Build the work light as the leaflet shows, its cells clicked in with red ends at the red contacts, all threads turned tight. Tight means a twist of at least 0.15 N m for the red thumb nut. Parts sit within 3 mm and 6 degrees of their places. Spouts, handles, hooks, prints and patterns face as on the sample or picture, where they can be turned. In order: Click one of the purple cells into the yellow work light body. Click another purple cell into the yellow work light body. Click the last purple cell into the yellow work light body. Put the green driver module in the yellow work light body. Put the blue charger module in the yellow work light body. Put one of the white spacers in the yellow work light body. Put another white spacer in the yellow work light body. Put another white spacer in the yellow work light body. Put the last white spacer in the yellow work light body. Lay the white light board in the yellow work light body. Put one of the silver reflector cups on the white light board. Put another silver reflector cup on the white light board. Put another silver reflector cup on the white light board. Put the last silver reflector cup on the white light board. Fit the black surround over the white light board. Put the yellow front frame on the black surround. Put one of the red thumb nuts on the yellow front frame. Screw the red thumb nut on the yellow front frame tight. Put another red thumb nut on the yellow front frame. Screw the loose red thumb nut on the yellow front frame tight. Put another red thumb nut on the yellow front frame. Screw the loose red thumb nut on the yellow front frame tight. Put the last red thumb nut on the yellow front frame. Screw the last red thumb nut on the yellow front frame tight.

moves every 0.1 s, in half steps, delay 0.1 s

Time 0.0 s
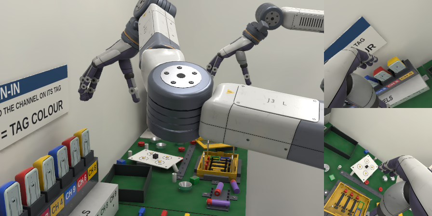C515 R551560555500600500402500520096t515488623i521606624m504606625r487607622l472604602e657520552 L471557479500600500598500480096t515512623i521394624m504394625r487393622l472396602e507539397

hold
R500496500 L500496500
R500486500e500486500 L500486500e500486500
R500474500e500472500 L500472500e500472500
R500460500e500460500 L500460500e500460500
R502450500e500456500 L502450500e500454502
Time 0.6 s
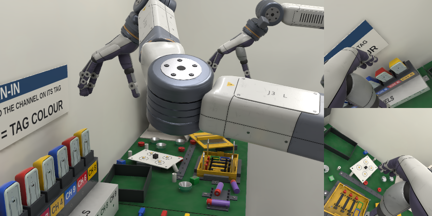C515 R551556555500600500402500520096t515488623i521606624m504606625r487607622l472604602e657517552 L471553479500600500598500480096t515512623i521394624m504394625r487393622l472396602e507537397

R500442500e498452500 L500442500e502448502
R500446500e498454500 L500446500e500450502
R500456500e500456500 L500454500e500454500
R500456500e500456500 L500458500e500456500
R500460500e500456500 L500460500e500458500
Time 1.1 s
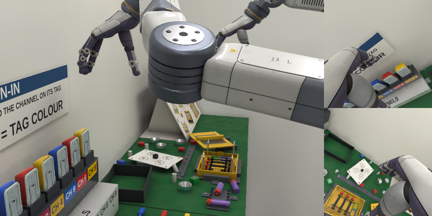C515 R551543555500600500402500520096t515488623i521606624m504606625r487607622l472604602e657506553 L471540479500600500598500480096t515512623i521394624m504394625r487393622l472396602e507525398

R500458500e500456500 L500460500e500458500
R500458500e500456500 L500458500e500456500
R500456500e500456500 L500454500e500454500
R500456500e500456500 L500454500e500456500
R500458500e500456500 L500456500e500458500
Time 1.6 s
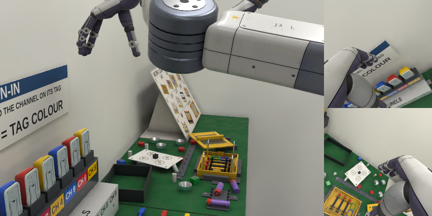C515 R551532555500600500402500520096t515488623i521606624m504606625r487607622l472604602e657495553 L471529479500600500598500480096t515512623i521394624m504394625r487393622l472396602e507514398

R500456500e500456500 L500458500e500458500
R500460500e500456500 L500460500e500458500
R500466500e500456500 L500468500e498462498
R500480500e502468500 L500480500e497474496
hold
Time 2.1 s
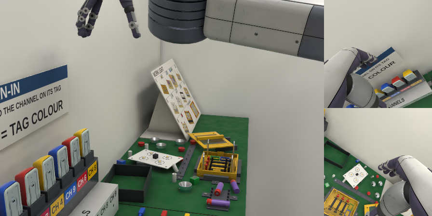C515 R551522555500600500402500520096t515488623i521606624m504606625r487607622l472604602e657484553 L471520479500600500598500480096t515512623i521394624m504394625r487393622l472396602e507503398

hold
hold
hold
hold
R496508480500498500500 L506498479500502500500e495492474
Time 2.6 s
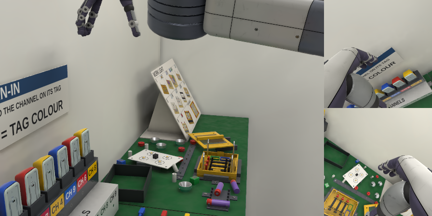C515 R551522555500600500402500520096t515488623i521606624m504606625r487607622l472604602e657482552 L471519479500600500598500480096t515512623i521394624m504394625r487393622l472396602e507502397

R489520461500494500500 L512500455500504500500e490490447
R482534434500484500500 L517500426500512500500e486498413
R476542415500474500500 L523500406500520500500e487512397
R474550403500460500500 L526500400500530500500e491522388
R474552401500448500500 L525500402500536498500e500526388
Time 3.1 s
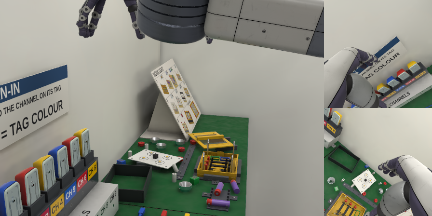C515 R547529541500600500400500507096t515488623i521606624m504606625r487607622l472604602e653483555 L475519464499600500595501470096t515512623i521394624m504394625r487393622l472396602e505502382

R474552403500444500500 L524500408500538498500e508524389
R474554403500442500500 L524500408500540498500
R474552401498442500500 L526500408500540500500
R474552401498442500500 L524500408500540500500
R474552401500442500500 L524500408500540498500
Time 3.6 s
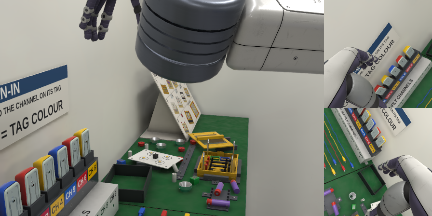C515 R541543517500600500409500459096t515488623i521606624m504606625r487607622l472604602e636498567 L481519440499600500580501440096t515512623i521394624m504394625r487393622l472396602e507508354

R474552401500442500500e356670514 L524500408500540498500
R472552403500444500500 L522500410500538498500
R472552402500446500500 L524500408500538500500
R474548405500458500500 L524498408500540500500
R478542413500470500500 L523500406500540500500
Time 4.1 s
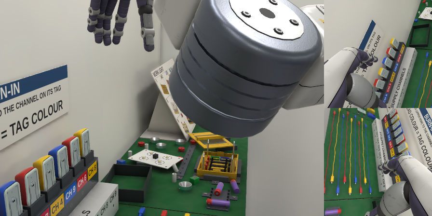C515 R534556492500600500439500421096t515488623i521606624m504606625r487607622l472604602e602535569 L487519418500600500556501417096t515512623i521394624m504394625r487393622l472396602e517515332

R483534432500482500500 L525500406500540498500
R490524455 L527500403498538498500
R496512478 L527498403498532500500
L526498408500522500500e566498439
L521500429500512500500
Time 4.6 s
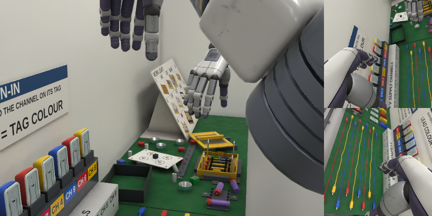C515 R531563480500600500448501415096t515488623i521606624m504606625r487607622l472604602e586547561 L494519393499600500527500404096t515512623i521394624m504394625r487393622l472396602e531519315

L513500451
L506502477498502498500
L499500492
L498500500
R500500500 L500500500500500500500
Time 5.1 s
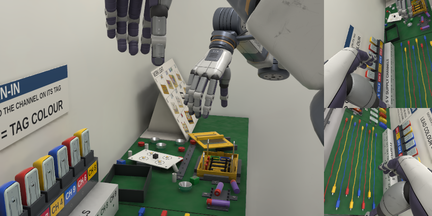C515 R531562480500600500447500415096t515488623i521606624m504606625r487607622l472604602e586547561 L496519385500600500523500403096t515512623i521394624m504394625r487393622l472396602e539518308

hold
hold
B500497500
L498500502 B500488500
B500475500
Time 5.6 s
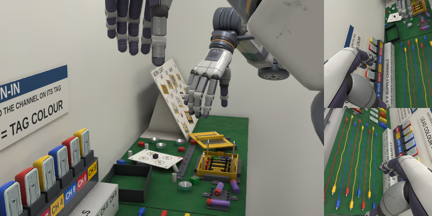C515 R531562480500600501447501415096t515488623i521606624m504606625r487607622l472604602e586547562 L496520385500600500523500403096t515512623i521394624m504394625r487393622l472396602e540518308

B500462500
B500452499
B500444499
B500439499
B500436500
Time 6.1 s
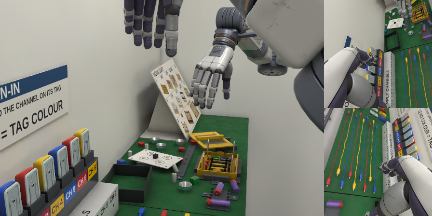C515 R536562504500600500447500415096t515488623i521606624m504606625r487607622l472604602e591547582 L501519409500600500523500403096t515512623i521394624m504394625r487393622l472396602e543518329

B500439500
B500441500
B500448499
B500457499
B500469500
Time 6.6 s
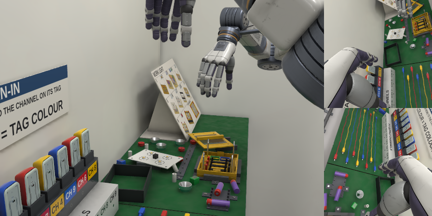C515 R543563536500600500447500415096t515488623i521606624m504606625r487607622l472604602e597547614 L508519441500600500523500403096t515512623i521394624m504394625r487393622l472396602e550518361

B500482500
hold
hold
hold
L500500498
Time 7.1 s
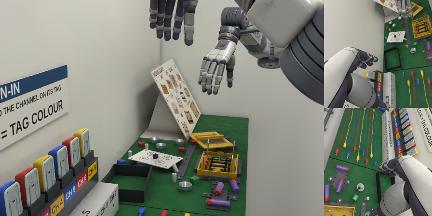C515 R544562541500600500447500415096t515488623i521606624m504606625r487607622l472604602e599547623 L509519446500600500523500403096t515512623i521394624m504394625r487393622l472396602e551518370

hold
hold
hold
hold
hold
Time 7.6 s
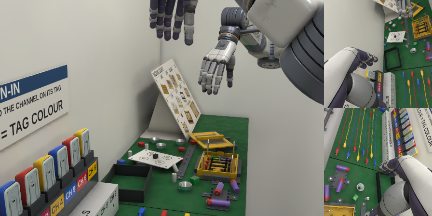C515 R544562542500600500447500415096t515488623i521606624m504606625r487607622l472604602e599547623 L509519447500600500523500403096t515512623i521394624m504394625r487393622l472396602e551518370

hold
hold
hold
Rr500497501
Ri501500500m501500500r500476499l501488505
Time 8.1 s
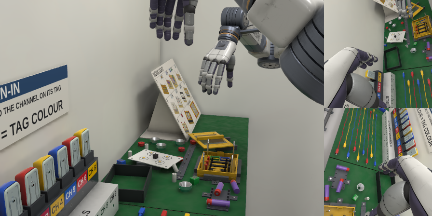C515 R544562542500600500447500415096t515488623i521606624m504606625r487607622l472604602e599547623 L509519447500600500523500403096t515512623i521394624m504394625r487393622l472396602e551518370

Ri502500500m502500500r501442481l504457504
Ri502500500r502441455l507438480
Rr502464451l505451456
Rr501490469l503479458
Rr501499489l500499477
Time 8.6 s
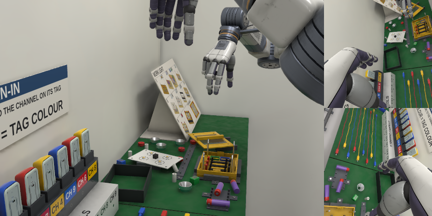C515 R544562542500600500447500415096t515488623i523606624m506606625r489540575l478538574e599547623 L509519447500600500523500403096t515512623i521394624m504394625r487393622l472396602e551518370

Rl501500495
R499504496t500508501i500489501m500492500r500501495l501501496
R499520486t500512501i500485501m500488500
R499540474500498500500t500513501i501487500m500488500l500501498
R496562458500492500500t500512500i501489500m500488500
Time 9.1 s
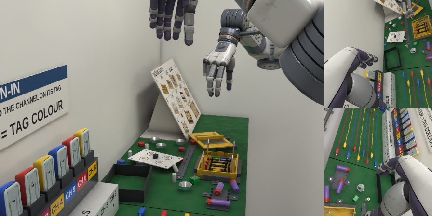C515 R544565540500600500447500415082t515497624i523593625m506597625r490540566l479539559e599548622 L509519447500600500523500403096t515512623i521394624m504394625r487393622l472396602e551518370

R494578448500488500500t500513500i500488500m500488500
R495590442500484500500t500512500i500488500m500488500
R495592440500482500500t500512500i500488500m501488500
R495592440500482502500t500511500i500488500m501488500
R495592438498482502500t500510500i500495500m500488500
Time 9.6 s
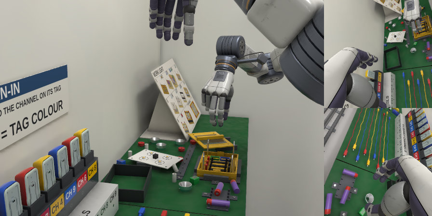C515 R542586526501600501458501409046t515516624i524574625m506578625r490541566l479539560e595559614 L509519447500600500523500403096t515512623i521394624m504394625r487393622l472396602e551518370

R495592438498482500500t500508500i500495500m500495500
R495592438500480500500t500503500m500495500
R495592440500482500500i500499500m500499500
R495590440498482502500t501510498i499494499m500493498r500500499l500500499
R496584444498486502500t500503499i500498499m500498499r500499500l501500500
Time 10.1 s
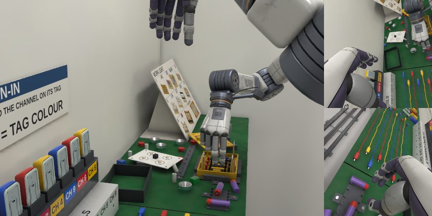C515 R541609511501600500473500404029t515524624i524568625m506568625r490541566l479539560e592571602 L509519447500600500523500403096t515512623i521394624m504394625r487393622l472396602e551518370

R495574452500490502500t500500501i500501500m500500501l501500500
R497556464t499496501i500503501m500502501l500500501
R500536476500498500500
R500516488r500501500
hold
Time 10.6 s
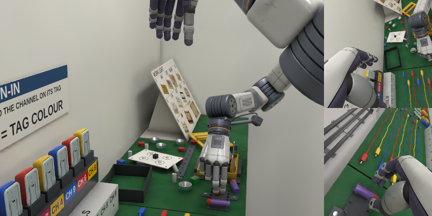C515 R540624501500600500479500402027t515526624i523568626m506567625r490540566l478539560e590578592 L509519447500600500523500403096t515512623i521394624m504394625r487393622l472396602e551518370

hold
R500512500
R498526500
R498536500
R500534500
R500532500498500500500
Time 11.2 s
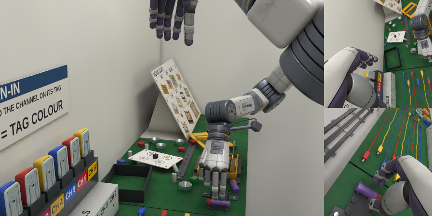C515 R540628501500600500479500402027t515526624i523568626m506567625r490540566l478539560e591579591 L509519447500600500523500403096t515512623i521394624m504394625r487393622l472396602e551518370

R500524500
R500514502
hold
R500502500
hold
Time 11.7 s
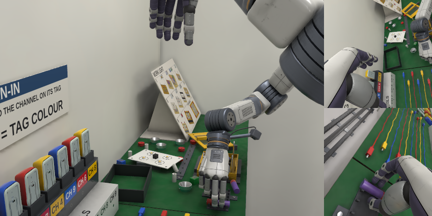C515 R540633501500600499479499402027t515526624i523568626m506567625r490540566l478539560e592580590 L509519447500600500523500403096t515512623i521394624m504394625r487393622l472396602e551518370

hold
Rt500505500i500494500m500495500
hold
Rt500505500i500493500m500495500
Rt500504500i500493500m500495500
Rt500504500i500493500m500495500
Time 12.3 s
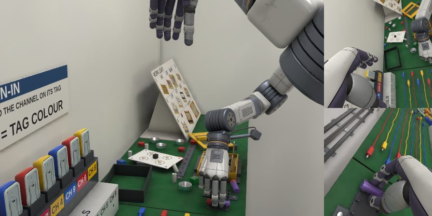C515 R540633501500600499479499402016t515531624i523561626m506562625r490540566l478539560e592580590 L509519447500600500523500403096t515512623i521394624m504394625r487393622l472396602e551518370

Rt500501500i500497499m500499500
Rt501508497i499494497m500497498r500500499l501500499
Rt502517494i498491496m499493496r500500497l501500497
Rt502522492i498488496m499491496
Ri498488496m499491496r500500497l501500497
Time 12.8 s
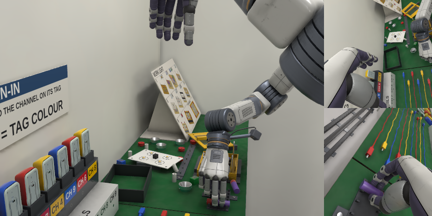C515 R540633501500600499479499402012t515533624i524559626m506560625r490540564l479539558e592580590 L509519447500600500523500403096t515512623i521394624m504394625r487393622l472396602e551518370

Rr500500497l501500497
hold
Rr500500497l500500498
hold
Ri498487495r500501497l500500498
R500496502
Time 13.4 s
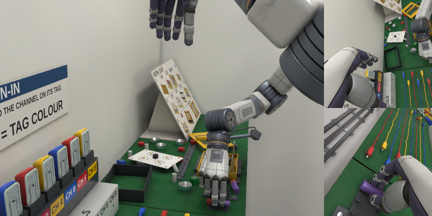C515 R540633501500600499479499402011t515533624i524559626m506559625r490540560l479540554e592580590 L509519447500600500523500403096t515512623i521394624m504394625r487393622l472396602e551518370

R500478502
R501454504r500501498l500501499
R500426512
R503412528
R509426559t503520493r499501499l500501499
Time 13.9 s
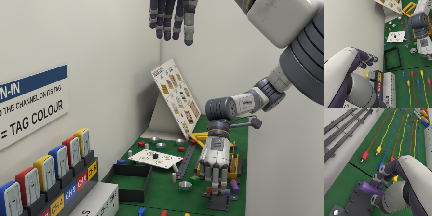C515 R540623503500600499479499402011t514533624i525558626m506559625r490542557l478540552e591578592 L509519447500600500523500403096t515512623i521394624m504394625r487393622l472396602e551518370

R512450589
R516468609
R515474613
R515478615502500500500
R515480613
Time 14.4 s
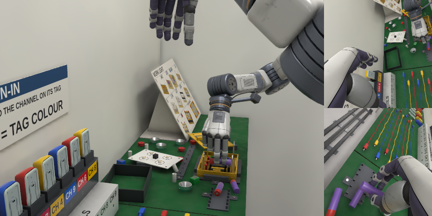C515 R544612526500600499479499402011t514533624i525558626m506559625r490542556l478541551e599567609 L509519447500600500523500403096t515512623i521394624m504394625r487393622l472396602e552518370

R515480613
R515478613
R515478615
R515482613
R515502605
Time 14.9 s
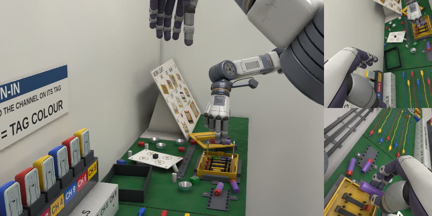C515 R547606555499600500479500402011t514533624i525558626m506559625r490542556l478541551e614551625 L509519447500600500523500403096t515512623i521394624m504394625r487393622l472396602e552518370

R513526593
R509560559
R503582526
R501578504502498500500t504521493r500501500
R500556500
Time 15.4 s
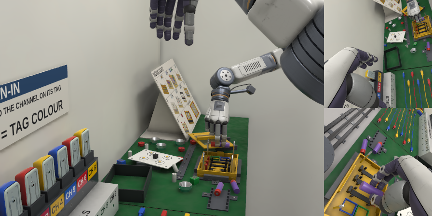C515 R550618571500600500479500402011t514533624i525558626m506559625r490542556l478541551e622545628 L509519447500600500523500403096t515512623i521394624m504394625r487393622l472396602e552518370

R500528498
R500510498500500500500
R500500500
hold
hold
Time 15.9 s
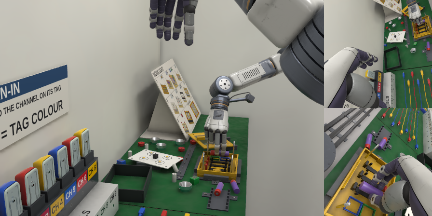C515 R550623571500600500480500402011t515533624i525558626m506559625r490543556l478541551e621549626 L509519447500600500523500403096t515512623i521394624m504394625r487393622l472396602e551518370

R500510500500504500500
R500522500500506500500
R500526500500506500500
R500524500
R500520500
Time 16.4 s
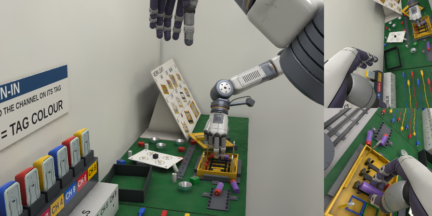C515 R549627571500600500477500403011t515533624i525558626m506559625r490543556l478541551e622551625 L509519447500600500523500403096t515512623i521394624m504394625r487393622l472396602e551518370

R500520500
R500522500
R500522500
hold
hold
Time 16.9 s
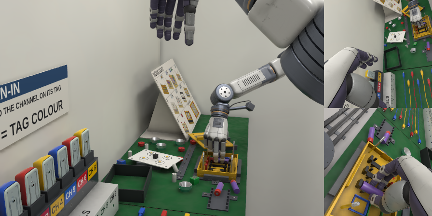C515 R549630571500600500476500403011t515533624i525558625m506559625r490543556l478541551e621553624 L509519447500600500523500403096t515512623i521394624m504394625r487393622l472396602e552518370

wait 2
R502504502
R502498502
R500494500
R500490500
R500490500t504521492i496487495
